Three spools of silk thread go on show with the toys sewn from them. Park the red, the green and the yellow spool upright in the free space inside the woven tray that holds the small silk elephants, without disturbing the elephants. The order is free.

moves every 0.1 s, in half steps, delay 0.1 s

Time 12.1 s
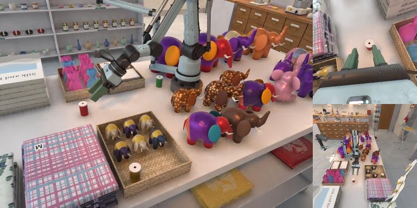C535 R443615429434571476467501594043

R493502511500502500500
hold
hold
hold
R487518496500500500537
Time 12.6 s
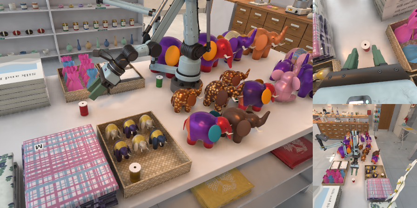C535 R442615431433571477468500595043

R473536493
R463548490
R462550487
R467542491
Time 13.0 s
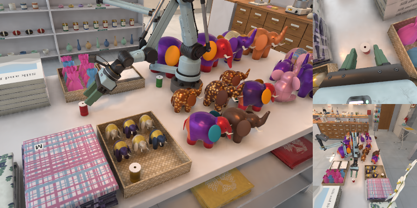C535 R438620430433571477468500595051

R477532494
R488516497
hold
R500500500
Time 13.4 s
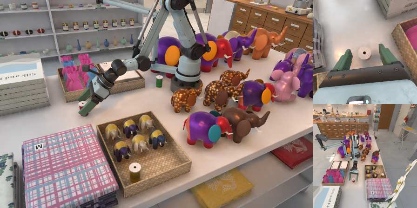C535 R431629428433571477468500595080

hold
R500500500500502500460
R500500500500502500460
R500500500500500500460
hold
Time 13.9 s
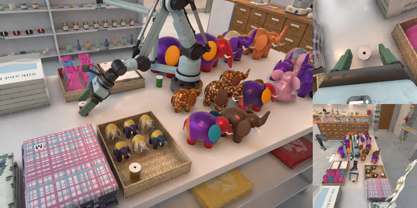C535 R431629428433571478469500595073

R500500500500500500460
hold
hold
hold
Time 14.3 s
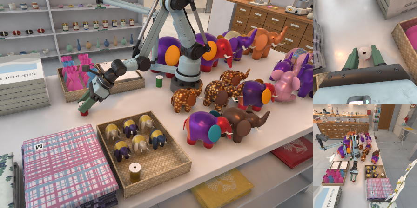C535 R431629428433571478469500595036

hold
hold
R500496500500500500493
R500482500500500500504
R500464500
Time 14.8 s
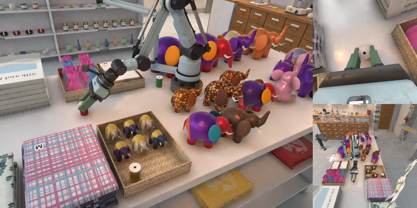C535 R431628428433571478469500595030

R500446500
R500436500
R500444500
R500460500
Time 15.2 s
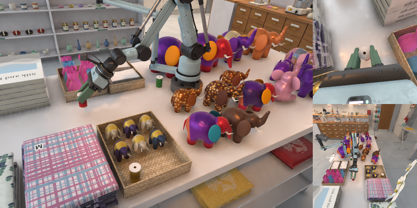C535 R431616428433571478469500595030

R500480500
hold
hold
hold
R517496482500496500500
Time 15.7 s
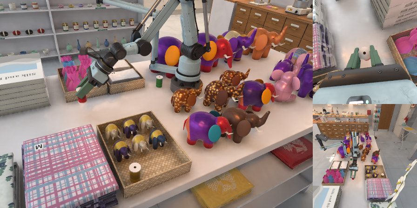C535 R431612428433571478469500595030

R535490462500492500500
R555484445500488500500
R569480430500486500500
R578478422500486500500
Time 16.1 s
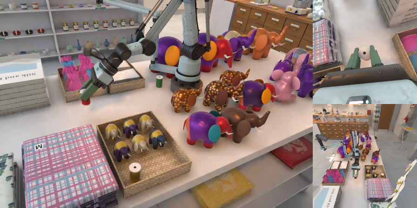C535 R438610420434571474464500593030

R578478422500486500500
R578478420500486500500
R576478421498486499500
R578478422498486499500
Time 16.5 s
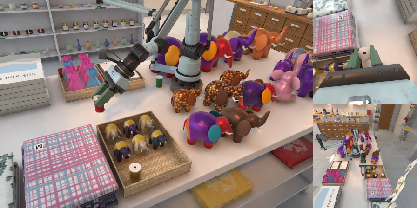C535 R453606405436571469456499590030

R578478422500486500500
R578480422500486500500
R578482420500486500500
R578486420498486499500
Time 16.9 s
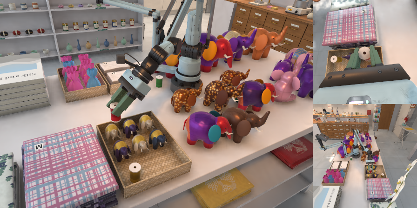C535 R472601386440571462446500584030

R578494422499488498500
R577510424500488500500
R575526425500488500500
R563550436500490500500
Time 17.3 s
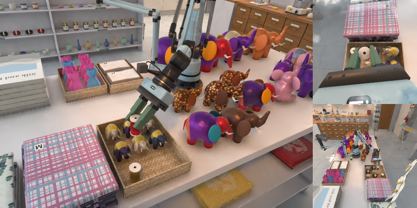C535 R490600369444571456438500578030

R549570449500490500500
R529580471
R513578489
R505566497
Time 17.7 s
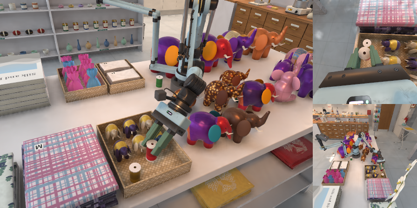C535 R500614358447570453433499574030

R502554499501500498500
R500540500
R499528502
R499514502
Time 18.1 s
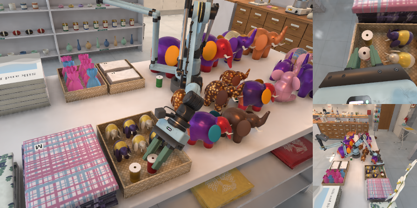C535 R501625357447571453433500574030

hold
hold
R500498500500500500512
hold
R500500500
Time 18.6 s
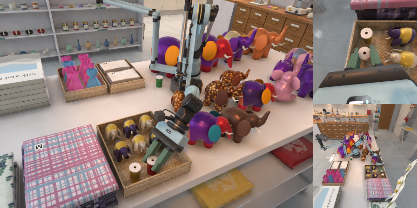C535 R501628358447571453433500574030

hold
hold
hold
R500496500
R500478500
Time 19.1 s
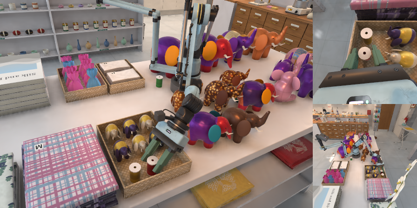C535 R501628358447571453433500574042

R499456502
R499434510500502500500
R499422525500508500500
R501438556501518498500
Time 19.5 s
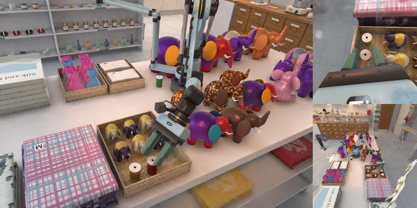C535 R501619359447571453434500575042

R501460587501528496500
R498482603503536497500
R499498610504542495500
R501506610504544495500
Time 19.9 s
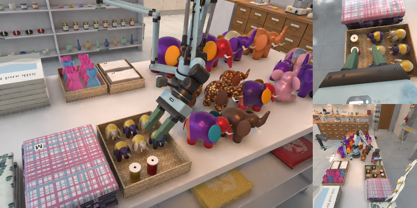C535 R501609375441573465449500586042

R500508612502548494500
R502508615502552494500
R504508615502552492500
R504508615502556492500
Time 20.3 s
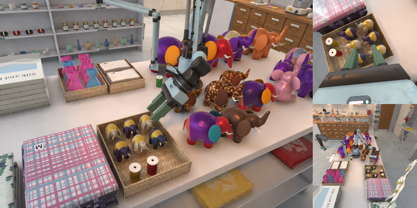C535 R501610400436576488482501598042

R504508613500558492500
R506508614500560492500
R505508616500564492500
R508508614498566493500
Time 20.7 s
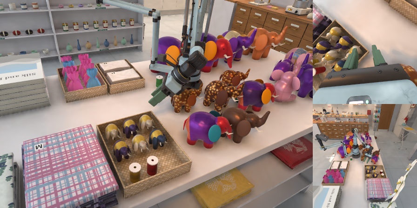C535 R502611421440579510518501598042

R510508608498566493500
R511508605498566493500
R510506598497566495500
R509506594497568497500
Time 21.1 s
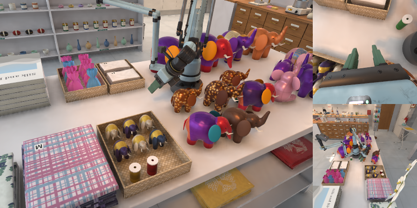C535 R504613448458583537566500575042

R511506588497566497500
R512504584497566497500
R510504577496566499500
R509504571496564499500
